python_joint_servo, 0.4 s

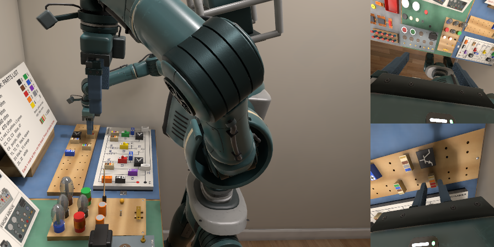R joints 68 70 -89 82 85 -69 12, 443 -472 61, 0 0 -100, 0 -100 0, 28. L joints 153 40 -110 107 -39 100 -117, 313 161 503, 0 0 -100, 0 -100 0, 110. Torso joints 500. Base. Camera 241 694 724, -17 -87 -45, -98 13 13
right.servo_j([1.183, 1.222, -1.551, 1.426, 1.487, -1.211, 0.216])
right.gripper.move(0.028)
left.servo_j([2.678, 0.705, -1.919, 1.866, -0.679, 1.748, -2.049])
left.gripper.move(0.110)
torso.move(0.500)
base.move(0.000, 0.000, 0.000)

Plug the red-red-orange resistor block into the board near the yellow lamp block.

right.servo_j([1.160, 1.211, -1.554, 1.410, 1.482, -1.182, 0.214])
left.servo_j([2.678, 0.704, -1.919, 1.866, -0.679, 1.748, -2.049])
